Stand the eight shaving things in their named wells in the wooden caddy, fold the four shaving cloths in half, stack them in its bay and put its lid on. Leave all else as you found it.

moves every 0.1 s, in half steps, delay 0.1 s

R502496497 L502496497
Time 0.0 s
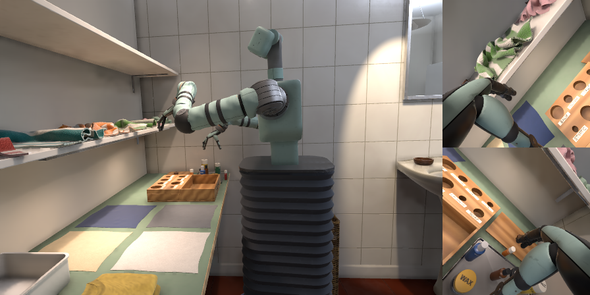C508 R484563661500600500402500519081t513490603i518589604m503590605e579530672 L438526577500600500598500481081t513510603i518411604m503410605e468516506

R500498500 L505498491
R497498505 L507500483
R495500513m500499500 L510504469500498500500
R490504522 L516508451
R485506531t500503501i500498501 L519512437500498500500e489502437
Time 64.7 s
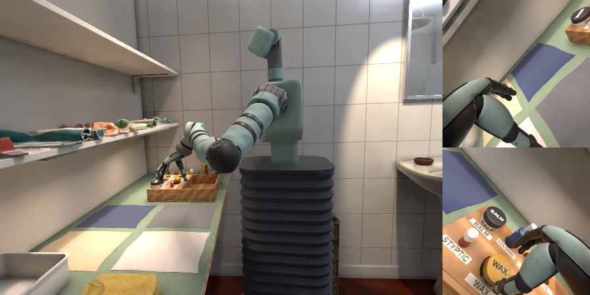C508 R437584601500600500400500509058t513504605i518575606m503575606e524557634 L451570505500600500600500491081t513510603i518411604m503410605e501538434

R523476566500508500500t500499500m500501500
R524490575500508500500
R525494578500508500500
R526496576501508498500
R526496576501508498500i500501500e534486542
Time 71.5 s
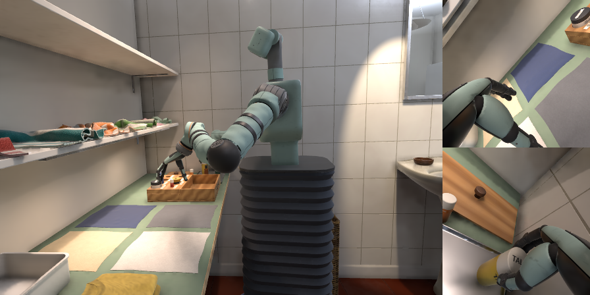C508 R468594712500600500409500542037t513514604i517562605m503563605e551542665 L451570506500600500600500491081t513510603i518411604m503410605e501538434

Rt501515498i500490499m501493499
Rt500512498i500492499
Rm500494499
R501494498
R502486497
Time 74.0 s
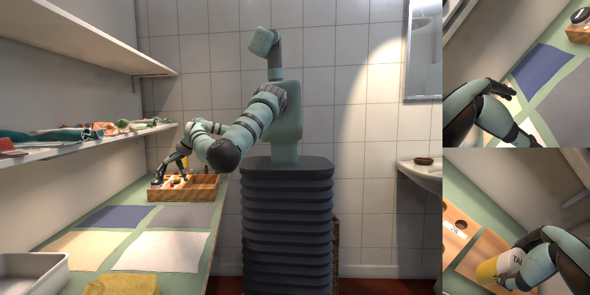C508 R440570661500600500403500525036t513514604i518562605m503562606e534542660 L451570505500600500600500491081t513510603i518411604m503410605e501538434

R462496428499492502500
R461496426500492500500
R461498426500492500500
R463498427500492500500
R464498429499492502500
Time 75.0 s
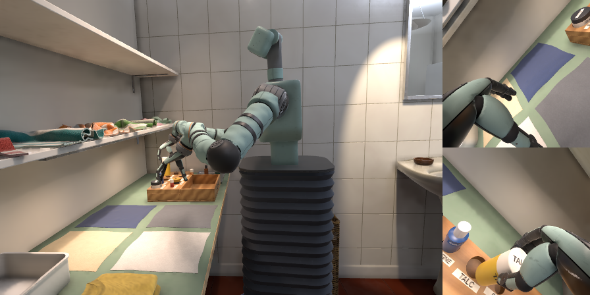C508 R419573623501600500401501513036t513514604i518562605m503562606e513543640 L451570505500600500600500491081t513510603i518411604m503410605e501538434

R496504486
Rt499518496i499490498m501492497
R501496498
hold
hold
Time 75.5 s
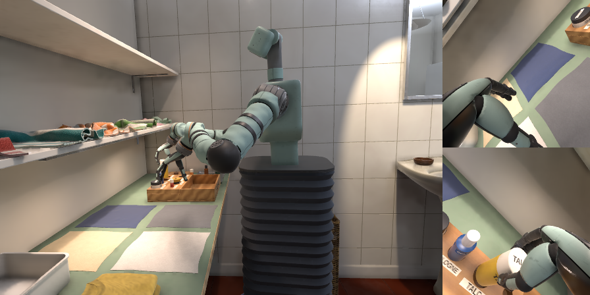C508 R418575619500600500401500512036t512513604i518562605m503562605e511543638 L451570505500600500600500491081t513510603i518411604m503410605e501538434

hold
hold
R503496502t502518497
R504496505
hold
hold
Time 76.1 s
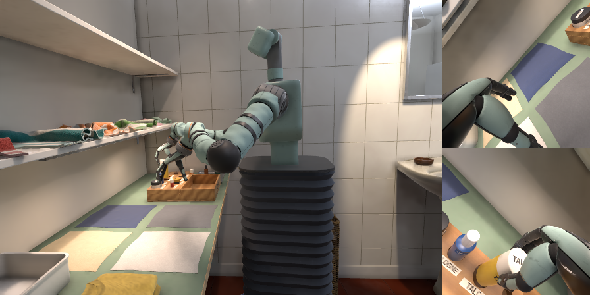C508 R418575620500600500401500512036t512513604i518562605m503562605e511543638 L451570505500600500600500491081t513510603i518411604m503410605e501538434

hold
R503498499
hold
R503500499
R502502501
R500504500
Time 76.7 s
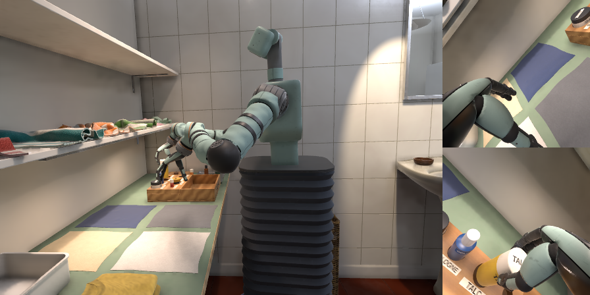C508 R418576620500600500401500512036t513513604i518562605m503562605e511544638 L451570505500600500600500491081t513510603i518411604m503410605e501538434

R501506498
R503508499
R502508501
R502506501
R503506499
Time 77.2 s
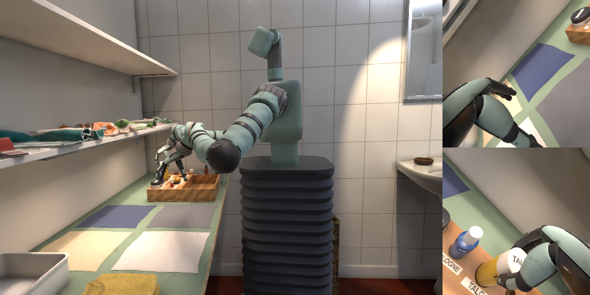C508 R418578620500600500401500512036t513513604i518562605m503562605e512544637 L451570505500600500600500491081t513510603i518411604m503410605e501538434

R503508499
R503508502
R503506502
R503506499
R503508499
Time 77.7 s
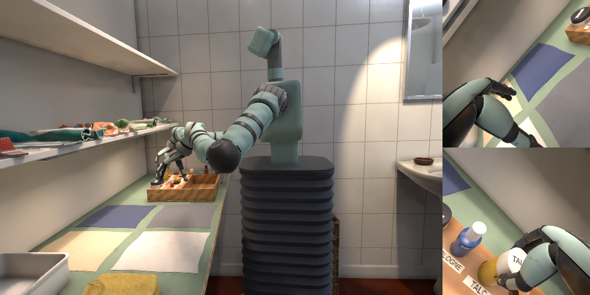C508 R418581620500600500401500512036t513513604i518562605m503562605e512545637 L451570505500600500600500491081t513510603i518411604m503410605e501538434

R502506501
R502504501
R503502499
R503500499
R502498501
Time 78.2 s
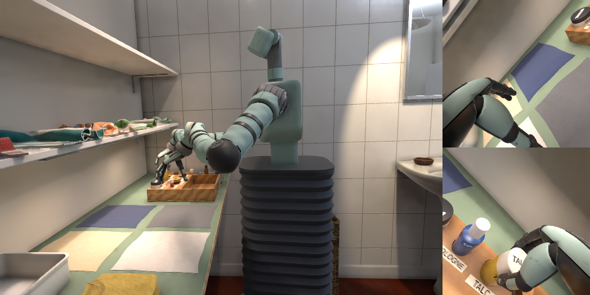C508 R418584620500600500401500512036t513513604i518562605m503562605e512546636 L451570505500600500600500491081t513510603i518411604m503410605e501538434

R502498501
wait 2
Rt500510499i499495499m501496499
Rt499500500i500499500m500499500
Rt500499500i500501500m500501500
Rt500499500i500502500m500502500
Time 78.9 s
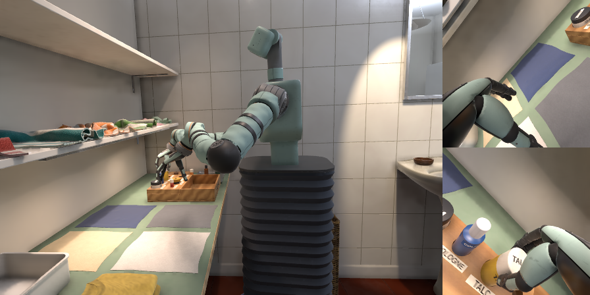C508 R418584619500600500401500512038t513512605i518562605m503563605e512546636 L451570505500600500600500491081t513510603i518411604m503410605e501538434

Rt500499500i500503500m500503500
Rt500498500i500503500m500503500
Rt500493500i500509500m500508500
Rt500495500
Rm500506500
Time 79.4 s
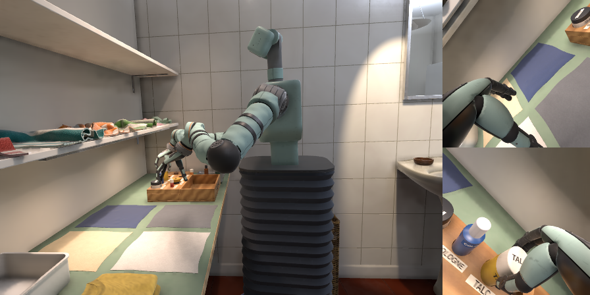C508 R418584620500600500401500512049t513508605i518569605m503569605e512546636 L451570505500600500600500491081t513510603i518411604m503410605e501538434

hold
hold
hold
R503490499
R504478500
R502460501
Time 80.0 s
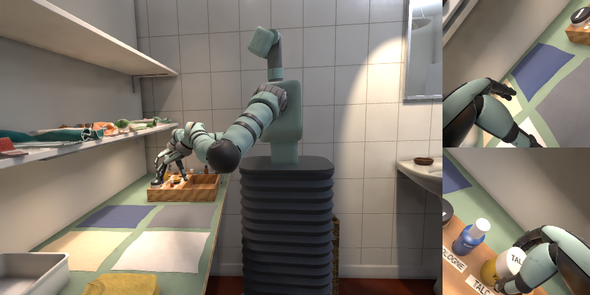C508 R418583620500600500401500512054t513506605i518573605m503573605e512546636 L451570505500600500600500491081t513510603i518411604m503410605e501538434

R504448505t500501500i500499500
R513450521500502500500
R523462540
R531478559500502500500t500501500i500499500m500499500
R535492568t500501500i500498500m500498500
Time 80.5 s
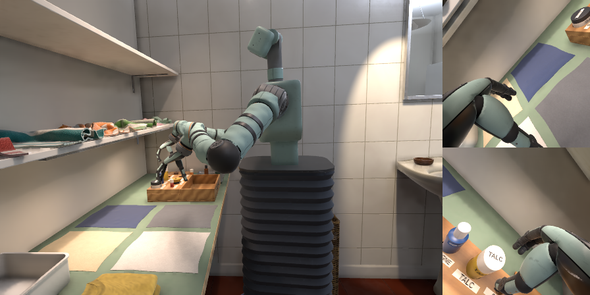C508 R421572626500600500401500513053t513507605i518572605m503573605e514543641 L451570505500600500600500491081t513510603i518411604m503410605e501538434

R536500571500504500500t500505500i500497500
R537502569t500502500i500498500m500498500
R535504568501502498500t500504500i500497500
R536508566501502498500t500499500i500499500
R536512566500502500500t500499500m500499500
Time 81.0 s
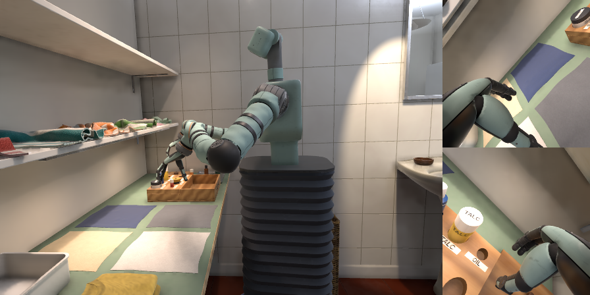C508 R430573645500600500401500515047t513510605i518569605m503571605e524544651 L451570505500600500600500491081t513510603i518411604m503410605e501538434

R537512569500502500500t500499500
R536512566500502500500m500499500
R536514566500502500500
R536516566500502500500t500505500i500497500m500498500
R536514566t500502500i500499500
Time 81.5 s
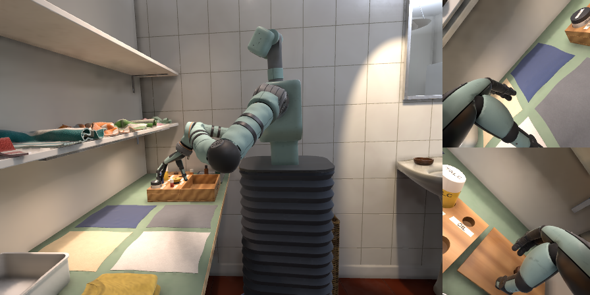C508 R440578664500600500401500517047t513509605i518569605m503570605e535543659 L451570505500600500600500491081t513510603i518411604m503410605e501538434

R535516565500502500500t500505500i500496500m500498500
R534520562t500500499i501500500m500499500
R528532548t500499500i500501500
R519540531502502501500
R510542515
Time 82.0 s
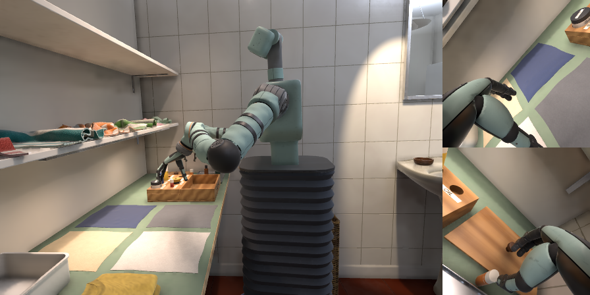C508 R448585680500600499402500518043t513512604i518567605m503568605e543542663 L451570506500600500600500491081t513510603i518411604m503410605e501538434

R503536502
R501524498
R501512498
R503504499
hold
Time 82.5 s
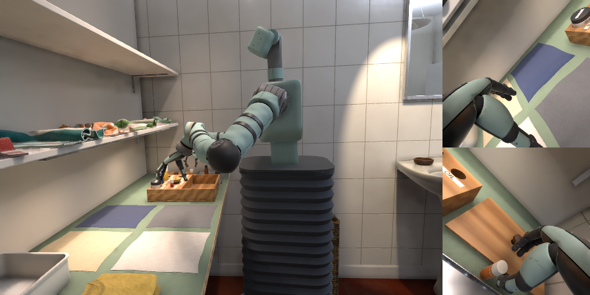C508 R449593682500600500402500519044t512511605i518568605m503568605e543545661 L451570505500600500600500491081t513510603i518411604m503410605e501538434

hold
hold
hold
R501496498
R500496496
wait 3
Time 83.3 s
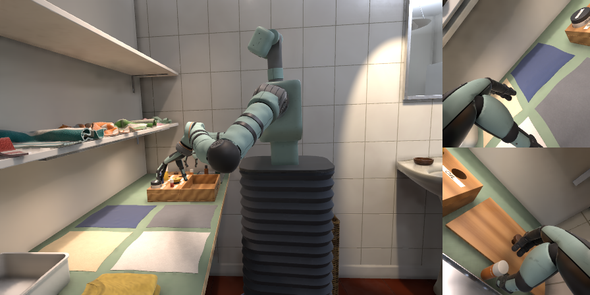C508 R449593681499600500402499519044t512511605i518568605m503568605e543545661 L451570505500600500600500491081t513510603i518411604m503410605e501538434

R503498499
R503502499
R503508499
R501512498t500501500i500499500
R501516498m500499500
R501520498
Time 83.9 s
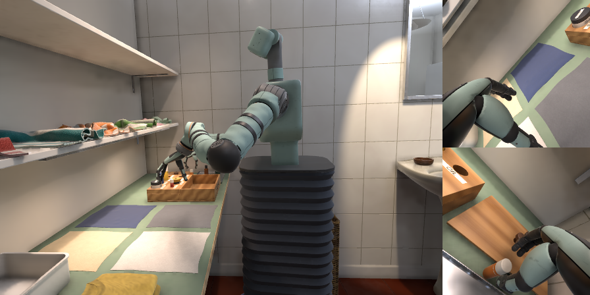C508 R449596681500600500402500519044t513511605i518567605m503568605e543546660 L451570505500600500600500491081t513510603i518411604m503410605e501538434

R503520499t500505500i500497500m500498500
R503518499t500502500i500499500
R501518498t500506500i500496500m500498500
R501516498t500499500i500499500m500499500
R503512499t500499500
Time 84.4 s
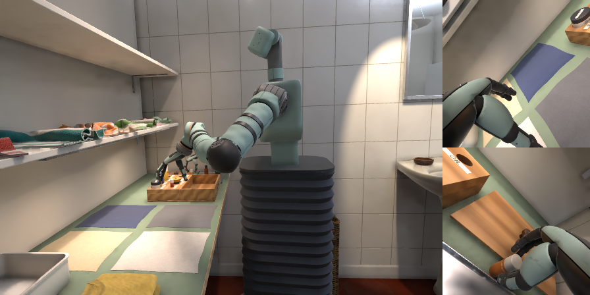C508 R449603681500600500402500519037t513515605i517564605m503565605e541548658 L451570505500600500600500491081t513510603i518411604m503410605e501538434

R503508499t500498500i500501500
R501504498
R501502498
hold
hold
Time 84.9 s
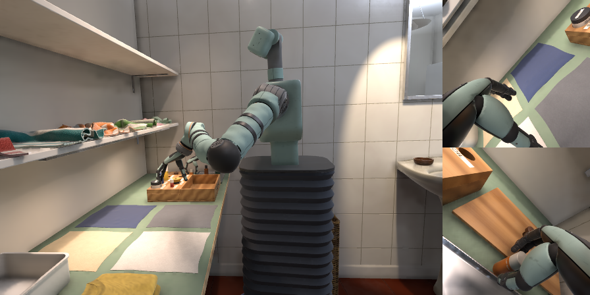C508 R449605681500600500402500519039t513514605i518565605m503565605e541549657 L451570505500600500600500491081t513510603i518411604m503410605e501538434

hold
Rt500506500i500495500m500494500
Rt500512500i500489500m500489500
Rt500512500i500488500m500488500
Rt500507500i500493500m500494500
Rt500505499i500497499m500498499
Rt501509497i500495498m500497498
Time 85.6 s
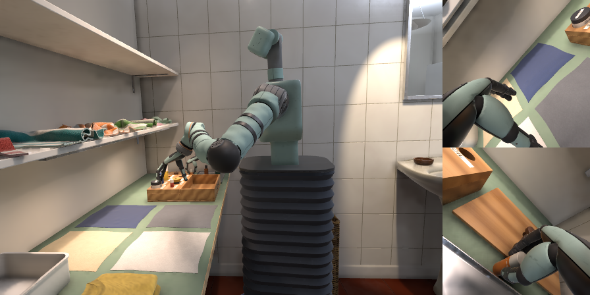C508 R449605681499600500402499519018t513524605i518554605m503555606e541549657 L451570505500600500600500491081t513510603i518411604m503410605e501538434

Rt501513495i500492497m500496498
Rt501510497i500494498
Rt500507498i500495499
hold
hold
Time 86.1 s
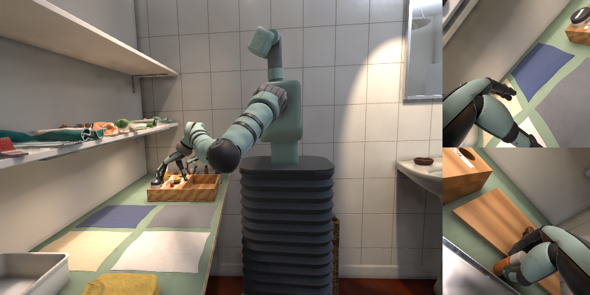C508 R449605681499600500402499519016t513526604i518554605m503555605e541549657 L451570505500600500600500491081t513510603i518411604m503410605e501538434

R503488499
R503476499
R502458501
R500442500
R500430496
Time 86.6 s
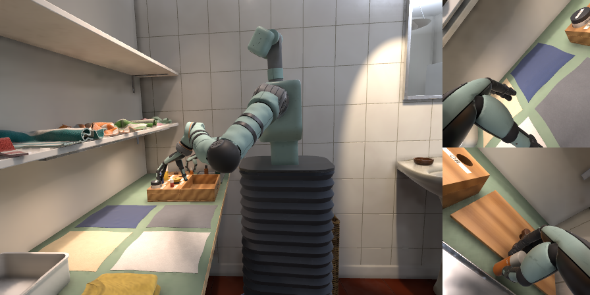C508 R449600681499600500402499519016t513526604i518553605m503554605e542547659 L451570505500600500600500491081t513510603i518411604m503410605e501538434

R500422491
R498430471t501509498i499494498e500488509
R494446449498498499500t501511497i499493498m500495499e496498500
R491468433
R487486424500496500500t501512497i500492498
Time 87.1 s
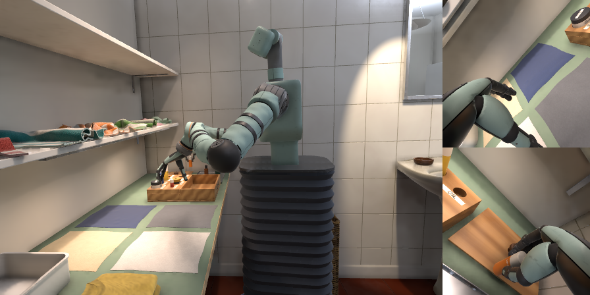C508 R447582673500600500402500518015t513526604i518553605m503554605e543544662 L451570506500600500600500491081t513510603i518411604m503410605e501538434

R488494420
R488498420500498500500m501495498
R488498420498496499500
R489498421
R489498421500498500500
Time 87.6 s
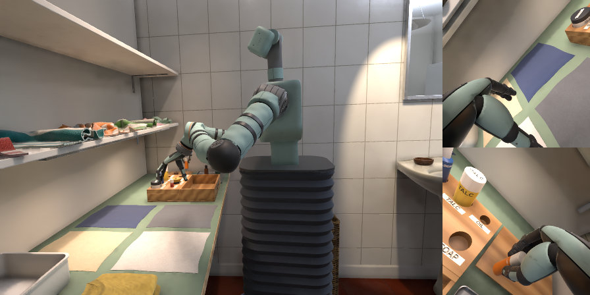C508 R444581653500600500401500516015t513526604i518552605m503554605e540548657 L451570505500600500600500491081t513510603i518411604m503410605e501538434

R488498420500496500500
R489496421
R489498421498496499500
R490502428t501511497i499494498
R490508435t501509497i499495498m500496498
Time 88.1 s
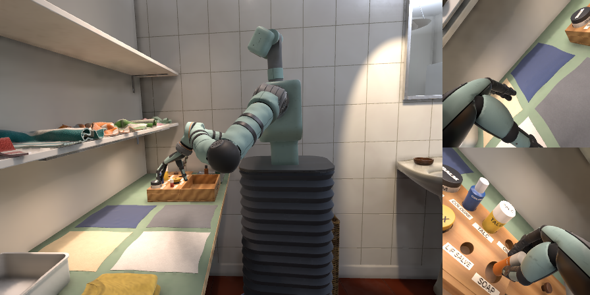C508 R441582631500600500401500513015t513526604i518552605m504554605e533552649 L451570505500600500600500491081t513510603i518411604m503410605e501538434

R492512449t501508498i499496499m500496499
R495514463
R498510476
R499506486
hold
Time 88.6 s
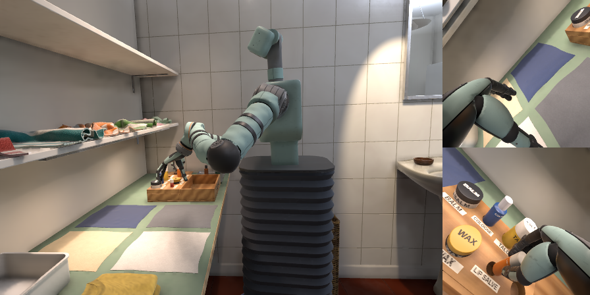C508 R438585618501600500401501512016t513526604i518553605m503554605e529555642 L451570505500600500600500491081t513510603i518411604m503410605e501538434

R503498499
hold
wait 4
R503498504
hold
hold
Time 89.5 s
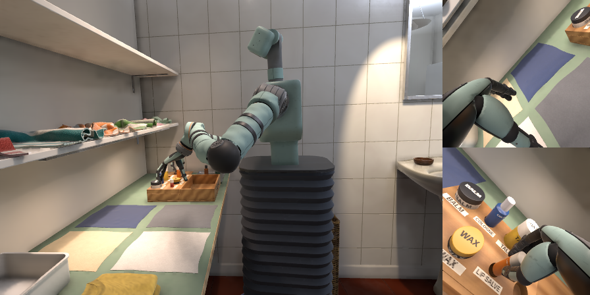C508 R438586618501600500401501512016t513525604i518553605m503554606e529556642 L451570505500600500600500491081t513510603i518411604m503410605e501538434

R503496499502500501500
hold
hold
R501498498499500502500
R500500500
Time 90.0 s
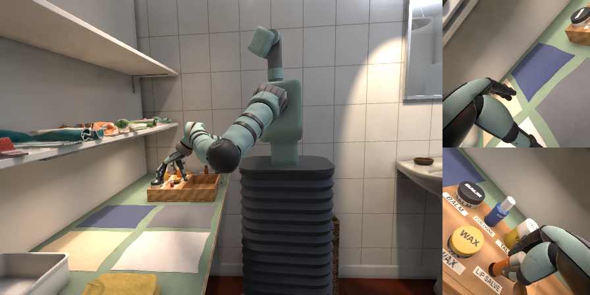C508 R438586618500600500401500512016t513525604i518553605m503554606e529556642 L451570505500600500600500491081t513510603i518411604m503410605e501538434

R502504501501500503500
R503506499
R503506499501500503500
R502506501
R502508501499500502500
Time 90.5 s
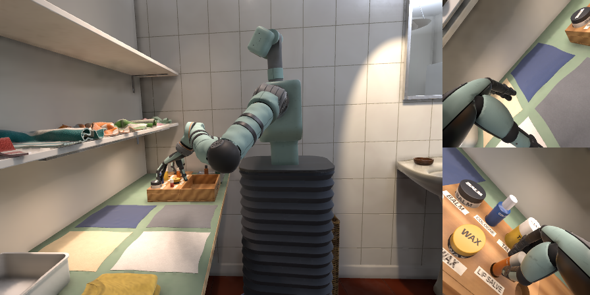C508 R438588618498600501401498512016t513525604i518553605m503554606e531557642 L451570505500600500600500491081t513510603i518411604m503410605e501538434

R502508501
R503508499
R503508499
R502508501
R502508501
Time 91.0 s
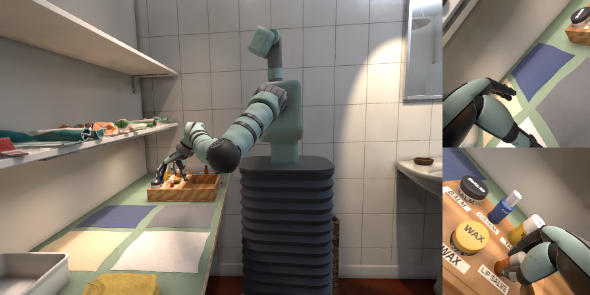C508 R438591618497600500401497512016t513525604i518553605m503554606e531557641 L451570505500600500600500491081t513510603i518411604m503410605e501538434

R503508499
R503506499
R502506501
R502506501
R503504499
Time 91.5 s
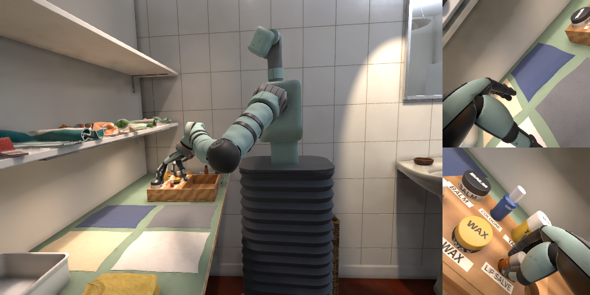C508 R438594618497600500401497512015t513525604i518553605m503554605e532558641 L451570505500600500600500491081t513510603i518411604m503410605e501538434

R503502499
R502502501t500509497i499494498m501495498
R502504501t501510497i499493498
R502498501t501512496i499492497
Rm500495498
hold
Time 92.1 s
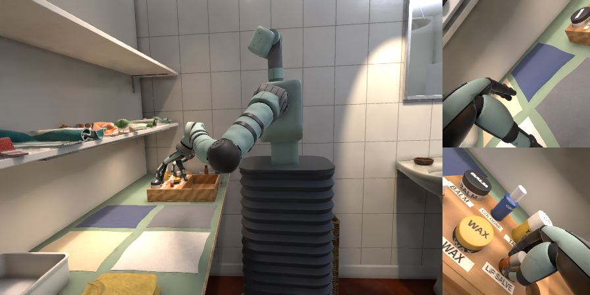C508 R438594618497600500401497512015t513525604i517553605m504554605e532558641 L451570505500600500600500491081t513510603i518411604m503410605e501538434

Ri500493498
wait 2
Rt500510497i499494498
Rt500504499i500497499m500498499
Rt500499500i500501500m500501500
Rt500499500i500501500
Rt500498500i500502500m500502500
Rt500498500i500502500m500502500
Rt500495500i500505500m500505500
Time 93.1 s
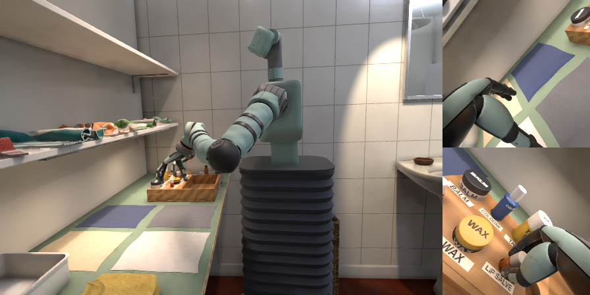C508 R438594618497600500401497512019t513523604i518555605m503556605e532558641 L451570505500600500600500491081t513510603i518411604m503410605e501538434

Rt500493500i500507500m500506500
hold
Rm500503500
hold
hold
hold
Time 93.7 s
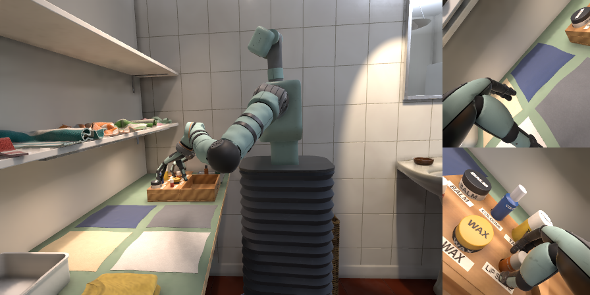C508 R438594618497600500401497512033t513517604i518562605m503562605e532558641 L451570505500600500600500491081t513510603i518411604m503410605e501538434

R503488499
R503478499
R502460501499500497500
R503446504i500501500m500501500
R509440512499500497500
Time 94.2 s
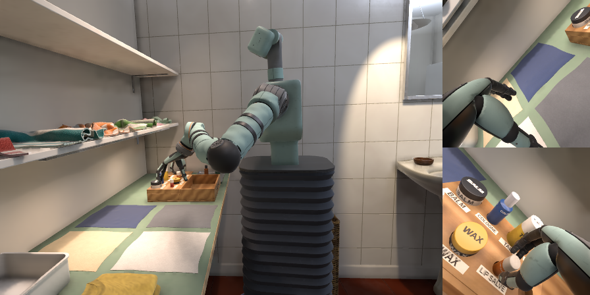C508 R438588618498600500401498512033t513516604i518562605m503562605e531557641 L451570505500600500600500491081t513510603i518411604m503410605e501538434

R517442528t500499500i500502500m500502500
R526462544501502498500m500501500
R535484561t500498500i500502500m500502500
R541494566m500501500
R541496566500502500500t500498500i500502500m500502500
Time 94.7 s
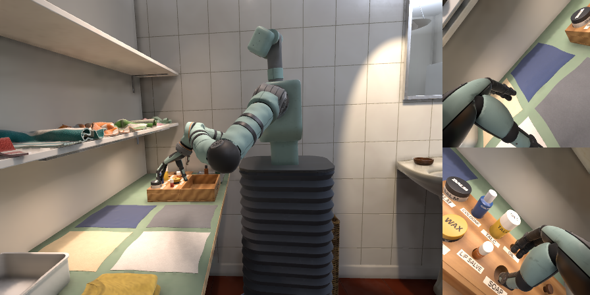C508 R444578629500600500401500513036t513515604i518564605m503564605e534554648 L451570505500600500600500491081t513510603i518411604m503410605e501538434

R540498568
R540498568500502500500t500498500m500502500
R539496565500504500500
R539496565t500497500i500502500m500502500
R539496565501502498500
